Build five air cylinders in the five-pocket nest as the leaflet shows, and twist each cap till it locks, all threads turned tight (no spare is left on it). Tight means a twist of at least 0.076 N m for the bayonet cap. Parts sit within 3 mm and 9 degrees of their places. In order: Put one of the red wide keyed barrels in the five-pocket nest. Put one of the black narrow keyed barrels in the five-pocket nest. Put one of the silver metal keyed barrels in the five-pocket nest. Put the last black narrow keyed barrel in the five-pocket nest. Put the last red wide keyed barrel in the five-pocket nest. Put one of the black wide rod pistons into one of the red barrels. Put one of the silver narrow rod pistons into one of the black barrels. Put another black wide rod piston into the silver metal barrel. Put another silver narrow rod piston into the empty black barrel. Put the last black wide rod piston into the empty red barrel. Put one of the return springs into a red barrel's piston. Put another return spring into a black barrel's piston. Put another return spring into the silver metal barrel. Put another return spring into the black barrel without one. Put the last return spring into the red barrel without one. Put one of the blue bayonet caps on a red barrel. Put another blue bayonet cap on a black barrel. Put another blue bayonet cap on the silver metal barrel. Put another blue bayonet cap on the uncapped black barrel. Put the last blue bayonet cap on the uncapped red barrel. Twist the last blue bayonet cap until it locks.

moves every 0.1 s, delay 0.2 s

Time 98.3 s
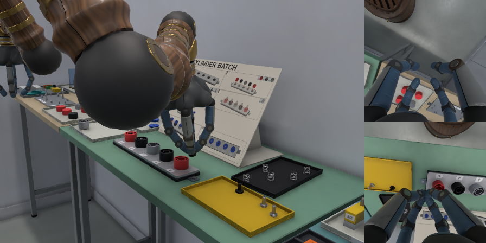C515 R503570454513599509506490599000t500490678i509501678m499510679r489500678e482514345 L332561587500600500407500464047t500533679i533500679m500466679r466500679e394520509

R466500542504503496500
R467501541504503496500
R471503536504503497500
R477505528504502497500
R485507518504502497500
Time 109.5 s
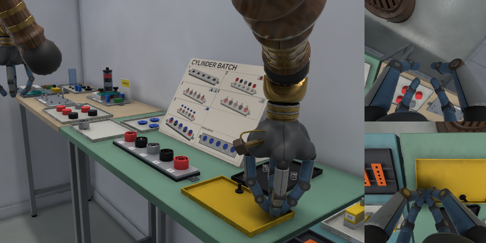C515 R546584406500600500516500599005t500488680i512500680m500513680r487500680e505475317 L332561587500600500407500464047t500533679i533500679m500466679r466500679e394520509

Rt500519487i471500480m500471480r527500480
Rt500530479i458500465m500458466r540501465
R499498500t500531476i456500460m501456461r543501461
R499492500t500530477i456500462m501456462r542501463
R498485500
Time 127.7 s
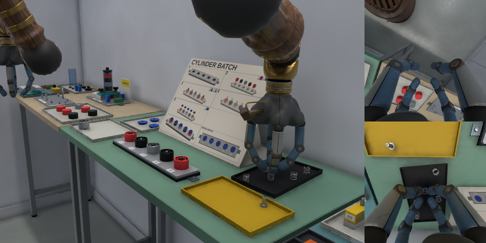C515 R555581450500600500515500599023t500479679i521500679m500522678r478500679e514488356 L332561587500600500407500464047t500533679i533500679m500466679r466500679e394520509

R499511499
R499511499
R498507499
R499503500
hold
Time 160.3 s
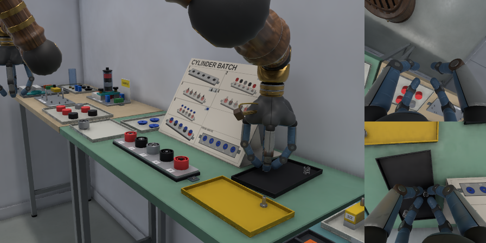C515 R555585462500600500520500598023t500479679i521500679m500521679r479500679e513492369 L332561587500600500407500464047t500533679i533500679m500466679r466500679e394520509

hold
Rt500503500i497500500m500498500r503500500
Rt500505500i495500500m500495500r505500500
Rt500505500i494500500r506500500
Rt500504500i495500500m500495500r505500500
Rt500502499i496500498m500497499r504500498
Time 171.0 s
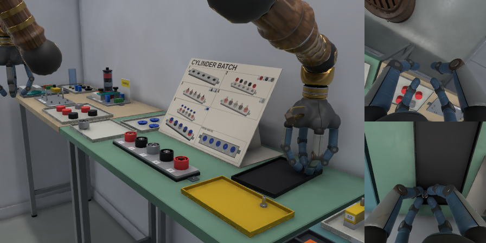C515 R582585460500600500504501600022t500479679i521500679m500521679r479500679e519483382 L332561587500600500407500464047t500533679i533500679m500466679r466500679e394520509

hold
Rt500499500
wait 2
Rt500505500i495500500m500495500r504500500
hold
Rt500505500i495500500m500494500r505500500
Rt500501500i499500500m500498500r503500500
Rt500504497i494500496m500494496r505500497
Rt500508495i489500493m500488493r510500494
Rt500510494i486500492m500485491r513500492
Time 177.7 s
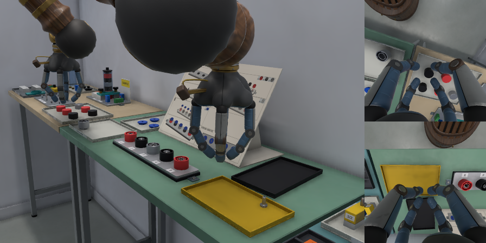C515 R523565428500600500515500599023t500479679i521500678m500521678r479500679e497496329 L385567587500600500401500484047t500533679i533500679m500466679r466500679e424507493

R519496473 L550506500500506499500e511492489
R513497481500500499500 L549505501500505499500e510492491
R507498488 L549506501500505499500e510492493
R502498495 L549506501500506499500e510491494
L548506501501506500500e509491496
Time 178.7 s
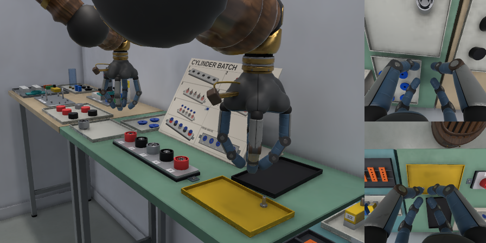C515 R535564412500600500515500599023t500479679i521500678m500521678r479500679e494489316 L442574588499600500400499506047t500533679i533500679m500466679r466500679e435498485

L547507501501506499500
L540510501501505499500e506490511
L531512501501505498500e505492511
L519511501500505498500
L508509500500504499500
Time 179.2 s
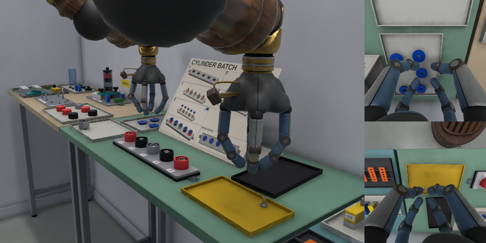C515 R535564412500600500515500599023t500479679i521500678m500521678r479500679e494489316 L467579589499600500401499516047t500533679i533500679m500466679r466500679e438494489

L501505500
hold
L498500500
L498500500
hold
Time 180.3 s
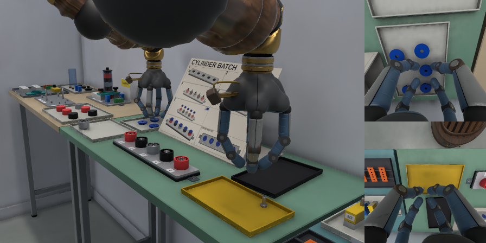C515 R535564413500600500515500599023t500479679i521500678m500521678r479500679e494489316 L471582589500600500402500521047t500533679i533500679m500466679r466500679e438493491

hold
L499506501
L499511502500499499500
L498511502
L499507501
L499503500
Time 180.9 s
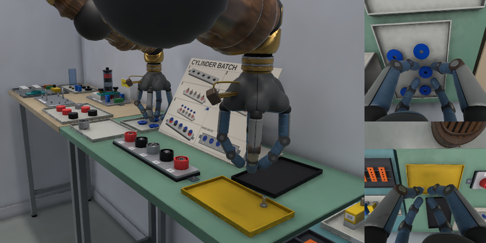C515 R534564413500600500515500599023t500479679i521500678m500521678r479500679e494489316 L471586589500600500402500520047t500533679i533500679m500466679r466500679e437494493

Lr500499500
Lm499500500
hold
Lt500498500i498500500m499502500r502499500
Lt500496500i496500500m500504500r504500500
Lm500504500
Lt500496500i496500500m500504500r504500500
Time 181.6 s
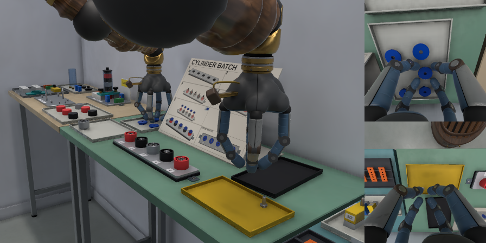C515 R534564413500600500515500599023t500479679i521500678m500521678r479500679e494489316 L471587589500600500402500520046t500533678i533500678m500467679r467500679e437494493

Lt500496500i496500500m500504500r504500500
Lt500496500i496500500m500504500r504500500
L498502500t500499499i497500498m500503498r503500498
Lt500499499i497500498m500504498r503500498
L498501500
L498494500m500503499
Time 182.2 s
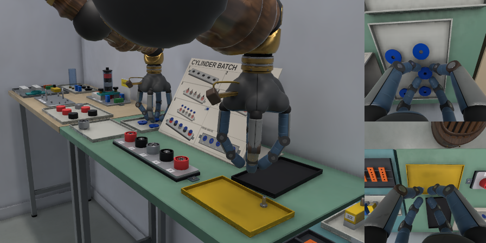C515 R534564413500600500515500599023t500479679i521500678m500521678r479500679e494489316 L471586589500600500402500520037t500528679i528500679m500472679r472500679e437494493

L498485499
L498473492500495499500e509493487
L496468483500488498500t500498499r502500499e511492476
L492473468499482497500e508496463
L488483455498478497500e504499453
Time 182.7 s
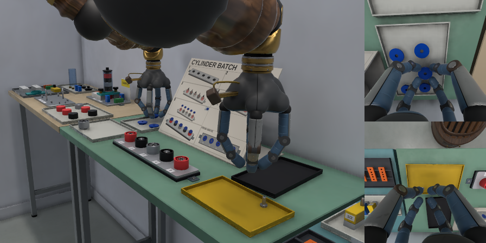C515 R535564413500600500515500599023t500479679i521500678m500521678r479500679e494489316 L471580588501600500401501517037t500528678i528500678m500472678r472500678e439493490

L488492449498476497500e502499448
L488498448497475497500e500497448
L487500447497475497500e499494449
L487500447496476497500e498490450
L487501447495476497500e498486452
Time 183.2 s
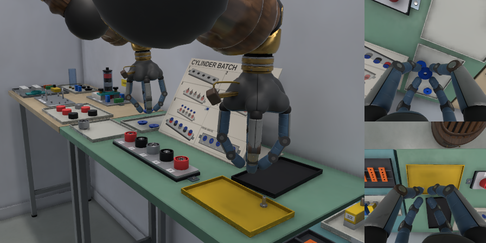C515 R534564412500600500515500599023t500479679i521500678m500521678r479500679e494489316 L466572565509600501403508475036t500528678i528500678m500472678r472500678e441492462

L488501447495476497500e499481452
L488501447495476497500e498477453
L487501448495476497500e498474455
L488503454495476497500
L491505463494477497500
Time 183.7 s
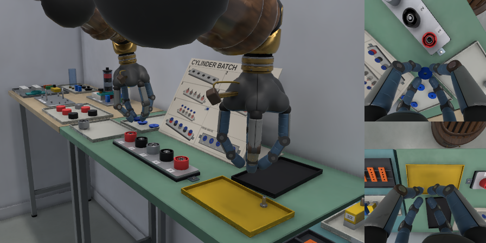C515 R534564413500600500515500599023t500479679i521500678m500521678r479500679e494489317 L460572535516599500426512434036t500528678i528500678m500472678r472500678e439484433

L494506476495481498500
L496508487496486499500
L497505495497493499500
hold
hold
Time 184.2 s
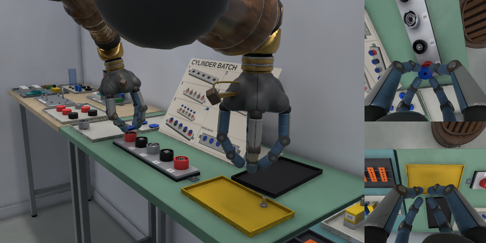C515 R534564413500600500515500599023t500479679i521500678m500521678r479500679e494489317 L457575518522598500458509410036t500528678i528500678m500472678r472500678e439473420

hold
L499502500
L500505500501500500500
L499504500
L498501500
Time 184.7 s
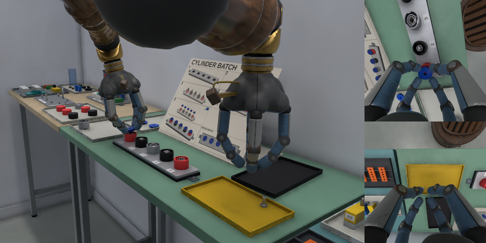C515 R534564413500600500515500599023t500479679i521500678m500521678r479500679e494489317 L457576517522597498459508409036t500528678i528500678m500472678r472500678e439473420

L497500500
L497500500500500501500
L499501500500500506500
L501501499501500512500
L503501499501500514500
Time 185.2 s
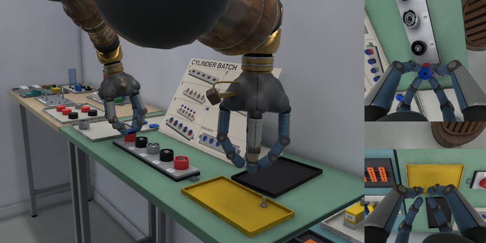C515 R534564413500600500515500599023t500479679i521500678m500521678r479500679e494489317 L456577517521598499459508409036t500528678i528500678m500472678r472500678e439473420

L502502499501500514500
L501501500
L500501501500500502500
Li497501499
hold
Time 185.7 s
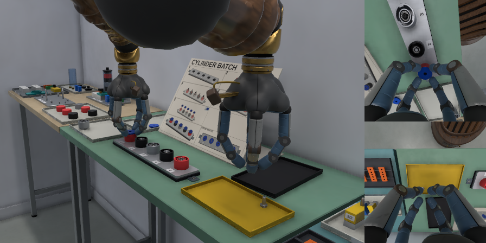C515 R535564413500600500515500599023t500479679i521500678m500521678r479500679e494489317 L457578517500600501458501409036t500528678i528500678m500472678r472500678e440471420

L499500500
hold
Li498500499
hold
L499501501e502498502
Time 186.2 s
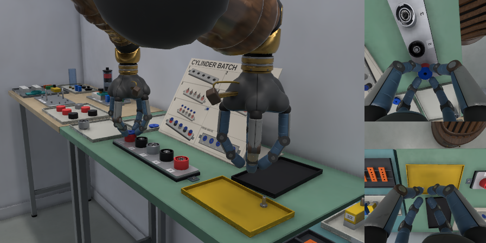C515 R534564413500600500515500599023t500479679i521500678m500521678r479500679e494489317 L457578517500600500458500409036t500528678i528500678m500472678r472500678e440471421

L499502501500507500500e500502502
L500501500500523500500
L499501500500537500500
L499501500500544500500
L499501500500545500500e478528498
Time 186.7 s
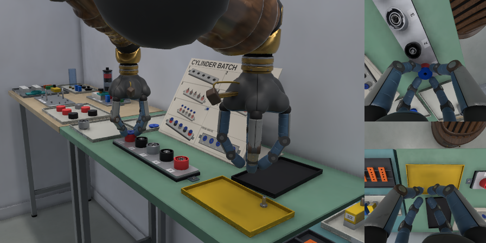C515 R535564413500600500515500599023t500479679i521500678m500521678r479500679e494489317 L458579517500600500438500422036t500528678i528500678m500472678r472501678e439474421

L499501500500540500500
L499501500500530500500
L499501500499516499500i498502499r502498499
hold
hold
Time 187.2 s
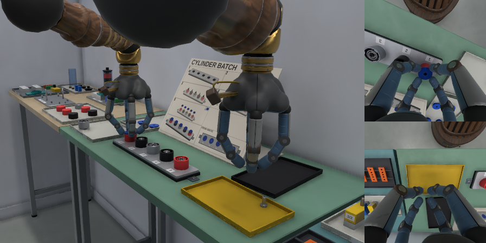C515 R534564413500600500515500599023t500479679i521500678m500521678r479500679e494489317 L457579517500600501402500480036t500528678i528500678m499472678r472501678e427488419

L499500500500500500500
L499500500500501500500t500497499i496501499m502505498r504498499
L499501500500504500500t500495497i493501497m502508496r507498497
L499501500500508500500t500494497i492502497m502509496r508498497
L499500500500512500500
L499500500500513499500t500495498
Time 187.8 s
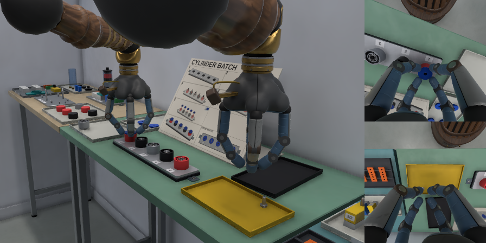C515 R535564413500600500515500599023t500479679i521500678m500521678r479500679e494489317 L457579517500600500401500483035t500528678i527500678m499473678r473501678e427489420

L499501500500509499500m504507497r507496497
Li493505497
hold
Li493506497r508494497
L499500500500500500500
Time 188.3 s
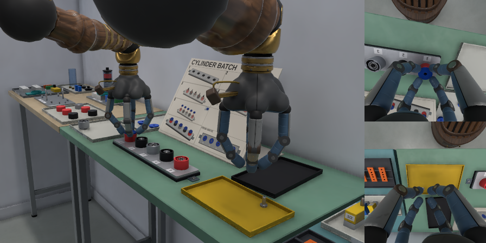C515 R534564413500600500515500599023t500479679i521500678m500521678r479500679e494489317 L458579517500600500400500499034t500527677i527498678m498474678r473502678e424492420

Lm506507497
L499500500
hold
L499500500500500500500
hold
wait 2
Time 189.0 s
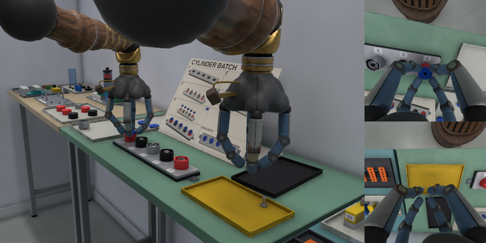C515 R534564413500600500515500599023t500479679i521500678m500521678r479500679e494489317 L457579517500600501400500497034t500527677i527500678m499473678r473500678e424492420

Lt500496498m504507497r506497497
Lt500498500i497502499m502503499r503498499
L499501500500502499500t500501500i501500500m500499500r499500500
L499501500500503499500
Lt500502500i502500500m500498500r498500500
Lt500502500i502500500m501498500
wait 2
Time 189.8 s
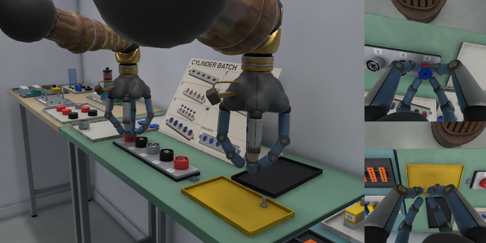C515 R534564413500600500515500599023t500479679i521500678m500521678r479500679e494489317 L458579517500600501400500500038t500529678i529500678m499472678r471501678e423493420

hold
L498495500
L498488500
L499484511500499500500t500501500i501500500m500498500r498500500
L501484526500498500500i502500501r497500501
L501489541499497500500t500502501m500497501
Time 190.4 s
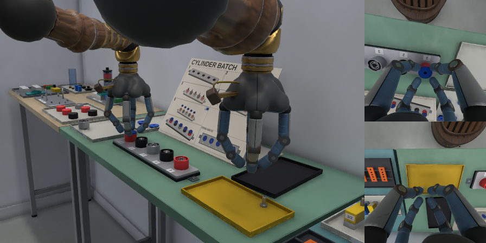C515 R534564413500600500515500599023t500479679i521500678m500521678r479500679e494489317 L457577517500600501400500500040t500530678i530500678m500470678r471500678e423492419

L501494550499496500500e525501545
L501498555500496500500i501500500e524500548
L501499554500496500500e520500549
L501499553501496499500e517499550
L501499553501496499500e514497550
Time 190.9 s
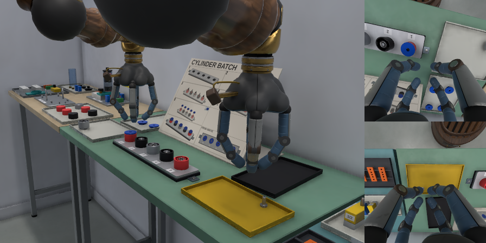C515 R535564413500600500515500599023t500479679i521500678m500521678r479500679e494489317 L459572540500600500400500494045t500532679i532500679m500468679r468500679e435492439

L501502553501495499500e512496551
L501507553501495499500e509496552
L501514544501496499500e504499544
L501520531501496499500e499501533
L500520517501496499500
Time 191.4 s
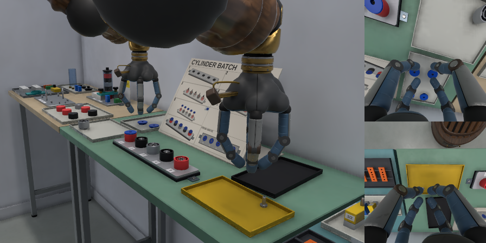C515 R534564413500600500515500599023t500479679i521500678m500521678r479500679e494489316 L460573570499600499401499485045t500532679i532500679m500468679r468500679e442490468

L499516506502497499500
L499510501
hold
L500500500500500499500
hold
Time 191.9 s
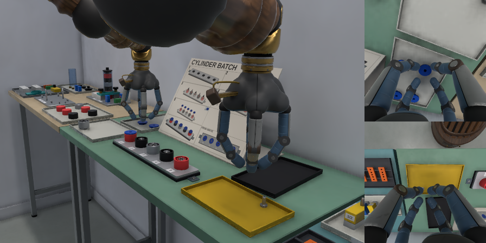C515 R534564413500600500515500599023t500479679i521500678m500521678r479500679e494489316 L460582579499600500402499480045t500532679i532500679m500467679r468501679e441492479

hold
L499504500500495500500
L498510500500489500500
L498511499500491500500
L499508500
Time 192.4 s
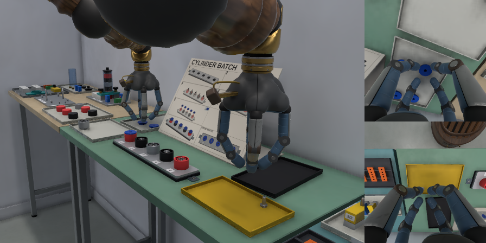C515 R534564413500600500515500599023t500479679i521500678m500521678r479500679e494489316 L460583579500600500403500477045t500532679i532500679m500467679r468501679e441492479

L499504500
Lr499499500
Lr498499500
hold
Lr500499500
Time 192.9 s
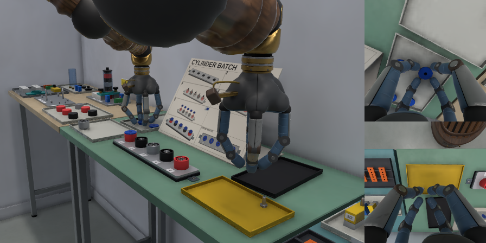C515 R534564413500600500515500599023t500479679i521500678m500521678r479500679e494489316 L460587579500600500405500469045t500532679i532500678m500468679r468500679e441492479

Lt500495500i496500500m500504500r504500500
hold
Lt500495500i496500500m500504500r504500500
Lt500496500i496500500m500504500r504500500
Lt500498499i498500499m500502499r502500499
Li497500498m500504498r503500498
L499497500500500499500t500498498
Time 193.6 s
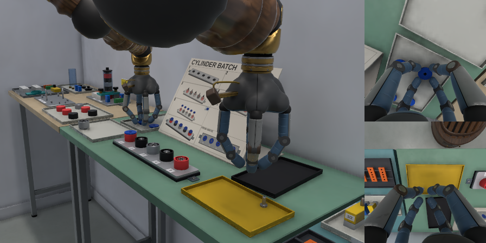C515 R534564413500600500515500599023t500479679i521500678m500521678r479500679e494489316 L460586579500600500405500469037t500527679i528500679m500471679r472500679e441492479

L499489500t500498499m500503499e505494499
L499477494e508491492
L499468486500502499500e508490482
L500471471500503497500
L502480456499504496500
L503490448499504496500e495500452
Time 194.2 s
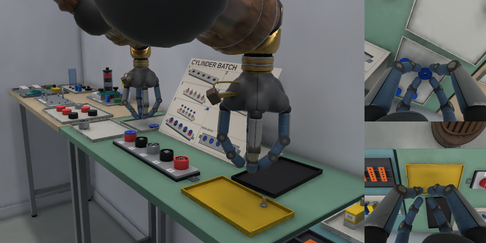C515 R535564413500600500515500599023t500479679i521500678m500521678r479500679e494489316 L461578576501600500405501470036t500527678i528500678m500472678r472500678e443489474

L503497445499504497500e492500450
L503500445499505497500e489500451
L503501445499505496500e486499451
L502501445499505496500e484496452
L502500445499505497500e482495453
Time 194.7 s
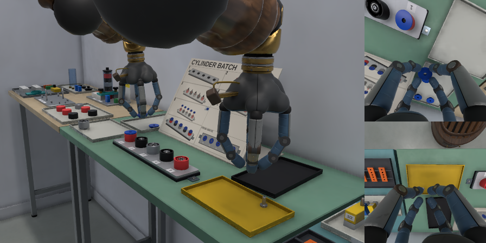C515 R534564412500600500515500599023t500479679i521500678m500521678r479500679e494489316 L463572548509600500403509477036t500527678i528500678m500472678r472500678e439489446

L503500445499504496500e481493454
L503501445499504496500e479492455
L502502451500505497500e479492461
L502504459500505496500
L501507472500504496500
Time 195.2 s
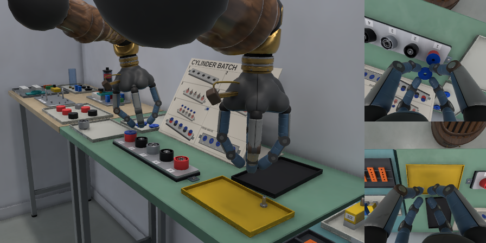C515 R534564413500600500515500599023t500479679i521500678m500521678r479500679e494489317 L466572517517598499403517486036t500527678i528500678m500472678r472500678e428487419

L500508484499503498500
L499505493
hold
L499500500
L499500500500500499500
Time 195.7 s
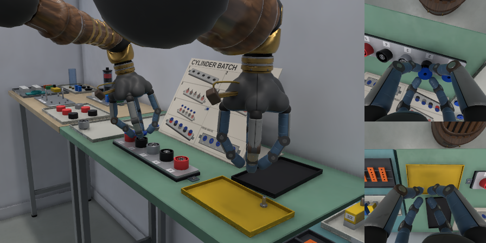C515 R534564413500600500515500599023t500479679i521500678m500521678r479500679e494489317 L467576503522598498403522492036t500527678i528500678m500472678r472500678e420486408

hold
L498499500
hold
L499501500
L500504500i499500499m499504498
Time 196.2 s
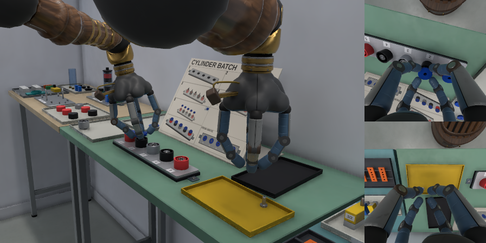C515 R534564413500600500515500599023t500479679i521500678m500521678r479500679e494489317 L467576503523597498403522492036t500527678i528500678m500472678r472500678e420486408

L499504500
L497501500
L497500500
L497500500
L498501500501500505500
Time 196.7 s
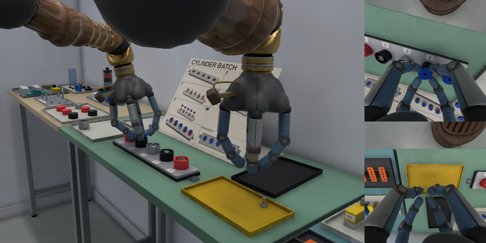C515 R535564413500600500515500599023t500479679i521500678m500521678r479500679e494489317 L467577503523597498403522492036t500527678i528500678m500472678r472500678e420486408

L500501500501500511500
L503501500501500514500
L503501499501500514500
L502500500501500510500
L501501500
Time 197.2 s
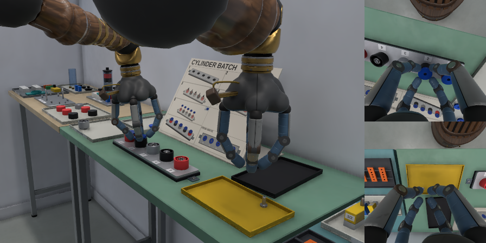C515 R534564413500600500515500599023t500479679i521500678m500521678r479500679e494489317 L467578503509600499401509492036t500528678i528500677m500472678r472500678e422485410

hold
L498500500500500500500
hold
hold
L499501501
